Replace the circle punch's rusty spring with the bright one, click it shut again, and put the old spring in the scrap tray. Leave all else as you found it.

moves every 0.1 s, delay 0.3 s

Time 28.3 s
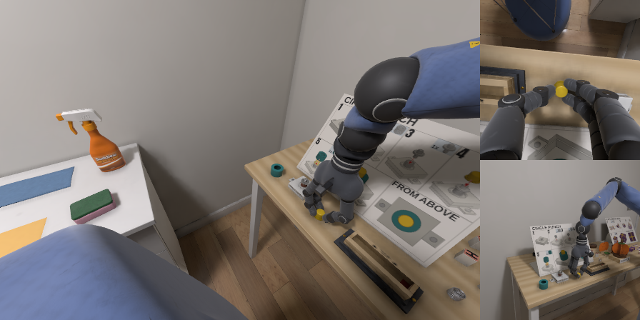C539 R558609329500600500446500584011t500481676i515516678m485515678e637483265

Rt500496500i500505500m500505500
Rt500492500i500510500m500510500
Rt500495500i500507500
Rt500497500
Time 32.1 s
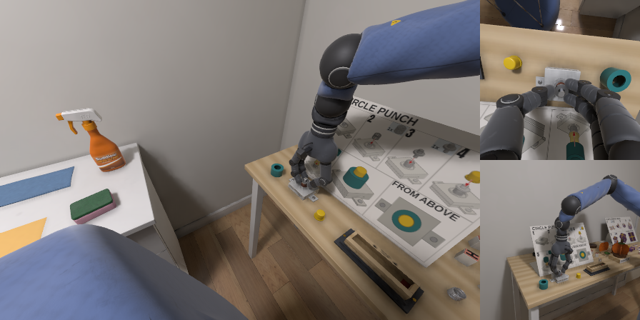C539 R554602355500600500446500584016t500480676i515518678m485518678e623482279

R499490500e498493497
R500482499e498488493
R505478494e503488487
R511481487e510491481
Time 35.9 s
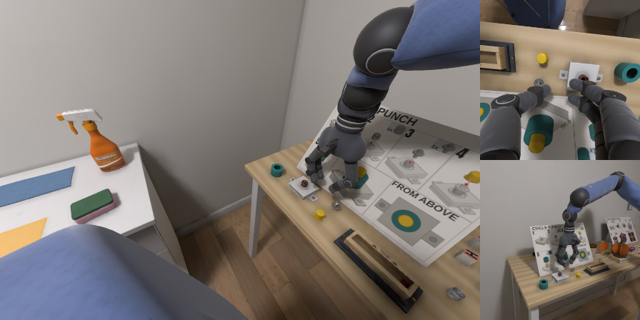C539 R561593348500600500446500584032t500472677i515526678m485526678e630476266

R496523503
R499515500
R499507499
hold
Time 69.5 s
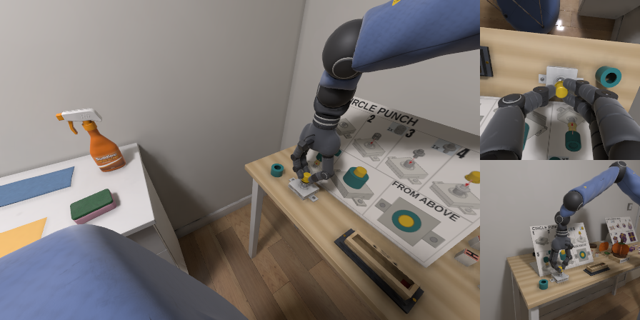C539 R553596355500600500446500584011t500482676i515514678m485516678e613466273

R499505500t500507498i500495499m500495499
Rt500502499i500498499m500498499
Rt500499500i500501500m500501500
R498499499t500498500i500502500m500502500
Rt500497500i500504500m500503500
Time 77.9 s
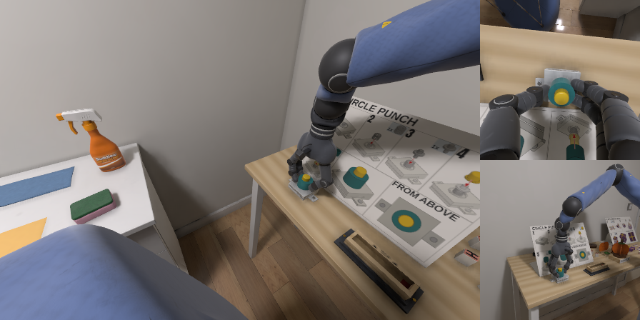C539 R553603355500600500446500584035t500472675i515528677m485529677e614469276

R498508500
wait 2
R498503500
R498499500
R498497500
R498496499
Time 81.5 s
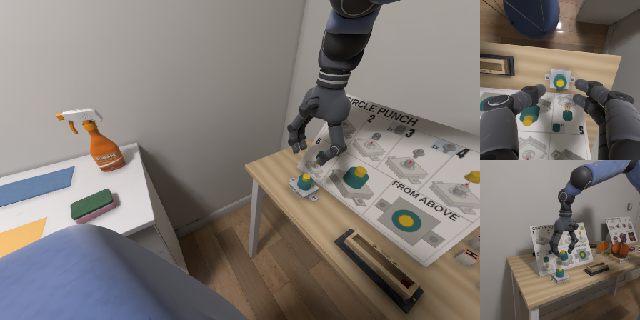C539 R548571352500600500446500584052t500462676i515536678m485536678e607452262

hold
hold
hold
R498499499
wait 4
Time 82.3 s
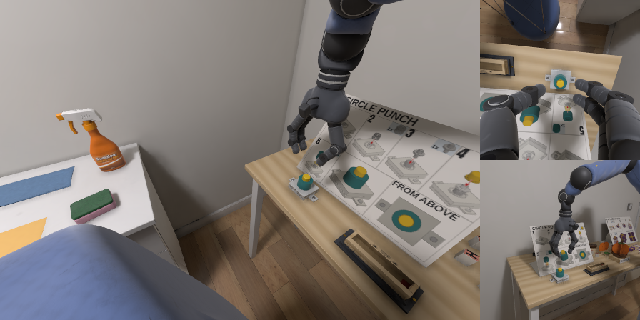C539 R548571352500600500446500584052t500462676i515536678m485536678e607453262

hold
hold
hold
hold
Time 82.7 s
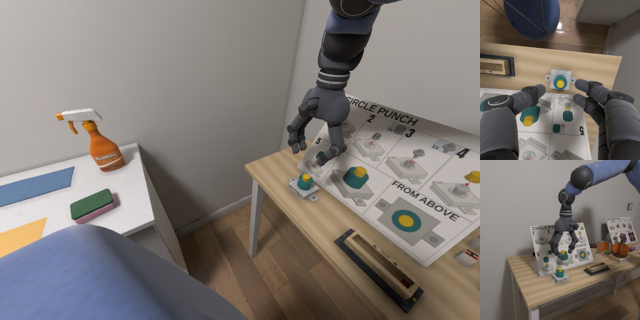C539 R548571352500600500446500584052t500462676i515536678m485536678e607453262

hold
hold
hold
hold
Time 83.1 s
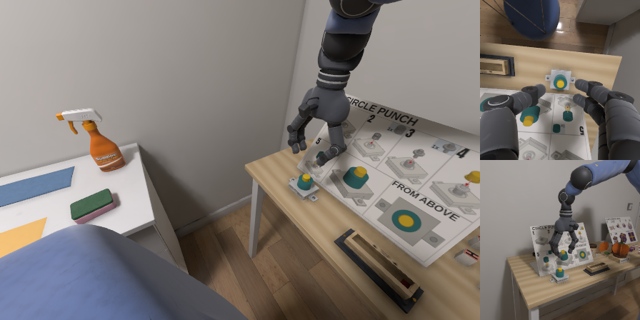C539 R548571352500600500446500584052t500462676i515536678m485536678e607453262

done
